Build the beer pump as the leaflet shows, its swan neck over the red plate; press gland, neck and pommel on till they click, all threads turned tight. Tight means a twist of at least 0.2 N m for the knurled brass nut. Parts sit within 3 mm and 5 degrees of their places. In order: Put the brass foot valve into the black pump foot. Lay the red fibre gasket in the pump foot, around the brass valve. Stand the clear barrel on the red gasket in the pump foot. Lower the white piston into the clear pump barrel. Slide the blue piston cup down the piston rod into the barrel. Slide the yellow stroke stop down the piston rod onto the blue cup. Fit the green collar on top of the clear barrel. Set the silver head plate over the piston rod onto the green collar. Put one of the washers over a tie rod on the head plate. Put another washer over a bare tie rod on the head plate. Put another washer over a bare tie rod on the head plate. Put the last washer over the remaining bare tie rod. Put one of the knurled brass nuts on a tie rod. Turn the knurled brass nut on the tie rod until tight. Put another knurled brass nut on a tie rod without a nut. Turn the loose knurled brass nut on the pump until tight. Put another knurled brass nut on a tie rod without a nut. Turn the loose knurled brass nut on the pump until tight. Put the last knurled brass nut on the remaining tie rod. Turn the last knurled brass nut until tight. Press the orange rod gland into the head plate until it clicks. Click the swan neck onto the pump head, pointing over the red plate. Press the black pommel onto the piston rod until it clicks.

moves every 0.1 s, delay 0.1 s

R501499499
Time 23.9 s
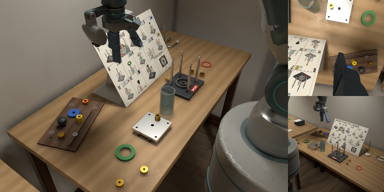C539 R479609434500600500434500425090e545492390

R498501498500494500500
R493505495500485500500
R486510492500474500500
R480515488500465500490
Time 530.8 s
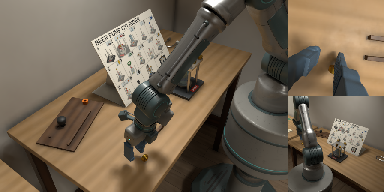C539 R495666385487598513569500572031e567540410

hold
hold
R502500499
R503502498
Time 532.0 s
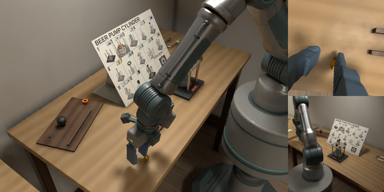C539 R498667382487599512570500572031e568539409

R503495499
R504494499500500499500
R510495499500500494500
R516497498499501489500
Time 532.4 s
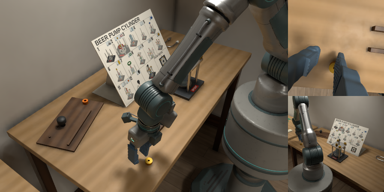C539 R500665381491599512570498572031e569539409

R520501498498501486500
R520503498498501486500
R513502498499500491500
R506500499499500496500
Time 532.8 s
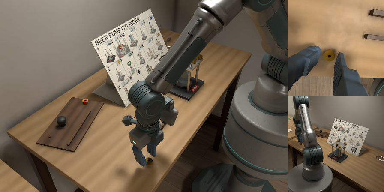C539 R507666380508599510569487571031e566541409

hold
hold
R500502501500493501500
R499507502500487501500
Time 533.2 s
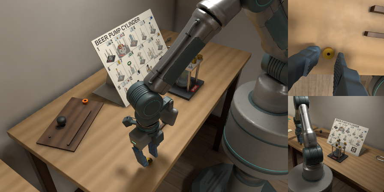C539 R507667381509599509567487574031e566541409

R500513502500489500500
R501515501
R501511501
hold
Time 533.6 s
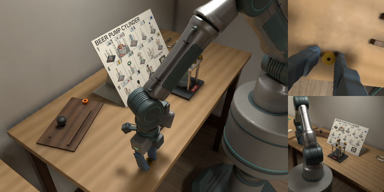C539 R507673381508599510559487580031e563544407

hold
R501498500500500501487
hold
hold
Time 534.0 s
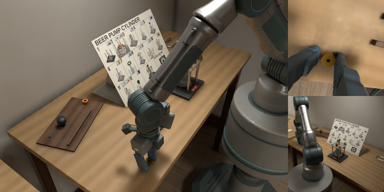C539 R507673381507599510559488580024e563544407

hold
hold
R501498500500500500493
R501498500500500500504
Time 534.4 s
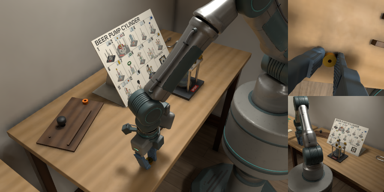C539 R506673381507599510559487580023e563544407

hold
hold
hold
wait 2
R504489504
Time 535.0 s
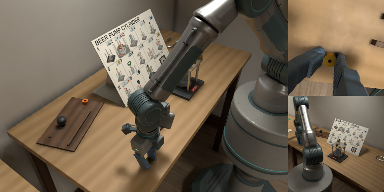C539 R506673381507599510559487580023e563544407

R507478511
R513472523500500500500
R519473534
R523475541
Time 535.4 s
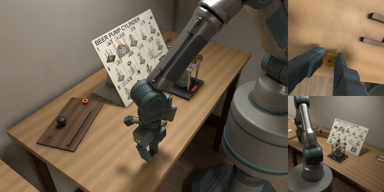C539 R510665388507599510559488580023e570536414

R524475544500499499500
R524476544
R523476544
R523476543
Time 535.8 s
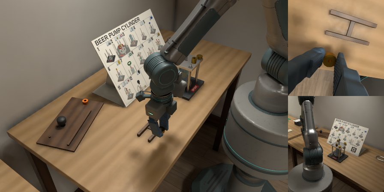C539 R519655406507599509558488580023e582526425

R524475544501499499500
R524476544
R524476544
R524477544
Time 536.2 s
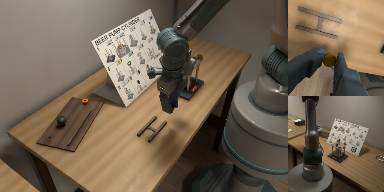C539 R529645424508599509558488581023e596519435

R524478545500500499500
R525479546500499499500
R524479546
R524479545
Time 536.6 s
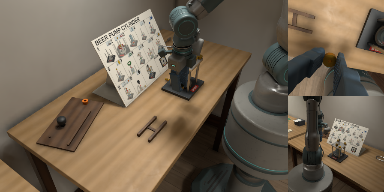C539 R538637443508599508557489581023e610515441

R524479545
R524481545501499499500
R524484544
R519492536
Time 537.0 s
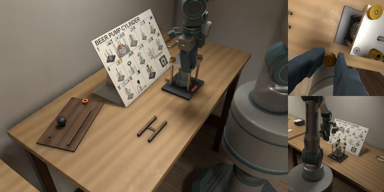C539 R548629462508599508556489582023e622514442

R514499526
R507502514
R503500505
hold
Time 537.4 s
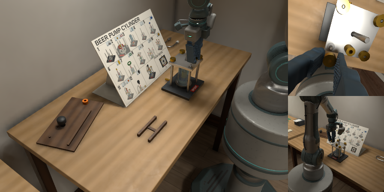C539 R552629471509599509556488582023e623514442

hold
R500500500
R499501501
R498503501
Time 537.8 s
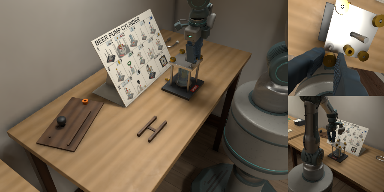C539 R552629471509599509556487582023e623514442

R498503501
R498503501
R498503502
R498504502
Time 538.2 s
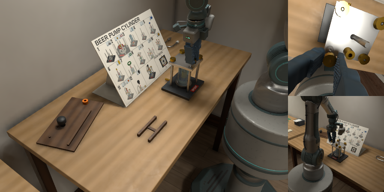C539 R551630472509599509556487582023e620514443

R498503502
R499503501
R500504500
R501505500
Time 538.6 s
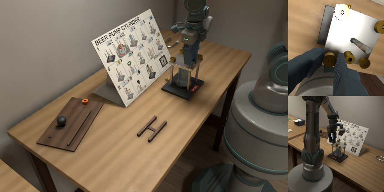C539 R550632473509599509556487582023e618514444

R501505500
R502505500
R502505500
R501503500
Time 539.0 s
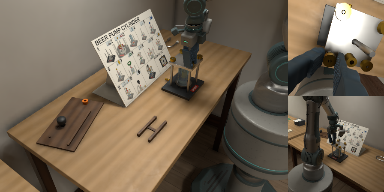C539 R550635473509599509556487582023e617514444

R501501500
R501499500
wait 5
R501499500500500500510
R501499500500500500509
hold
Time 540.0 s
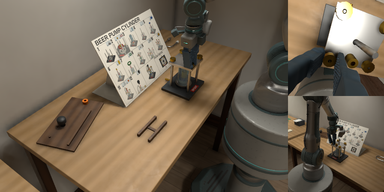C539 R550636473509599509556487582023e616514444

hold
R501497500
R502493500
R502489500
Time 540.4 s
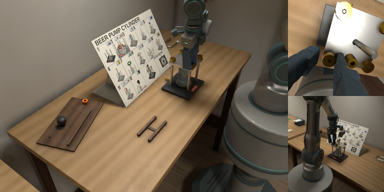C539 R550635473509599509556487582032e617514444

R502488500
R502490499499500499500
R504494495497500495500
R505497492495500492500
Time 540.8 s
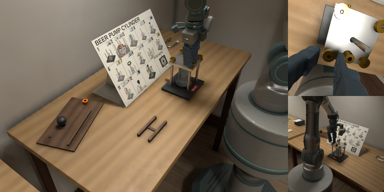C539 R551631472510599508556487582032e618514444

R505499492494500492500
R505500493495500493500
R504504496
R502507498
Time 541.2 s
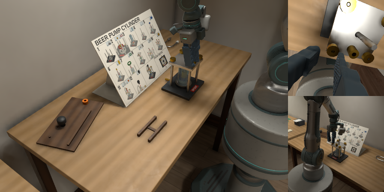C539 R552631470521598501554487583032e613515445

R502505500
hold
hold
R504504496
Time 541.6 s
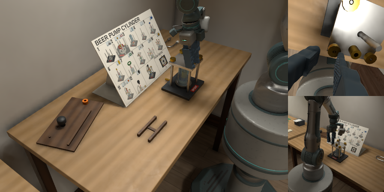C539 R552632469521598501554487583032e613515446

R506504492
R504504488
R499504487
R493504491
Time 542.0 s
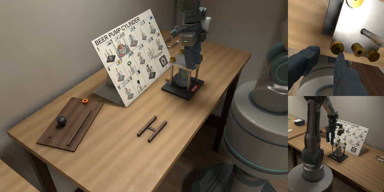C539 R553632467521598502555487583032e614515445

R490504496
R490504502
R493504507
R499504510
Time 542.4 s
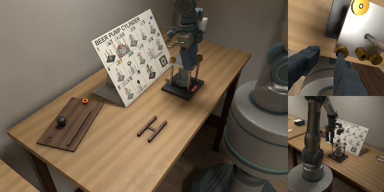C539 R549632466521598502555487583032e611515445

R504504510
R509504508
R513504503
R514504497
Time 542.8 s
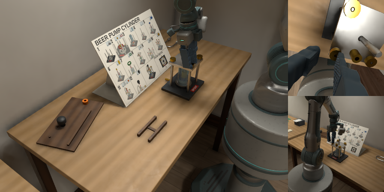C539 R550632470520598501554488583032e611515446

R512504491
R506504488
R500504487
R494504491
